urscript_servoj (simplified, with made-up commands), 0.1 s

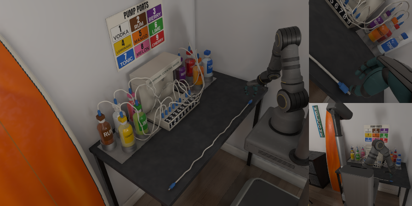R joints 35 20 -18 137 -80 -31 36, 329 -222 76, 0 -7 -100, 100 -3 0, 24, tips 13 21 105, 20 58 106, 6 57 106. Torso joints 577. Base. Camera -150 1048 1072, 56 -55 -62, -75 -65 -11
servoj([0.6143, 0.3467, -0.3176, 2.3988, -1.3943, -0.5491, 0.6329])
rq_move(178)
set_thumb([0.013, 0.021, 0.105])
set_index([0.020, 0.058, 0.106])
set_middle([0.006, 0.057, 0.106])
set_torso([0.577])
set_base([0.000, 0.000, 0.0000])

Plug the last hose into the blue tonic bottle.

servoj([0.6172, 0.3908, -0.3118, 2.3892, -1.3349, -0.5637, 0.5742])
set_middle([0.006, 0.057, 0.105])
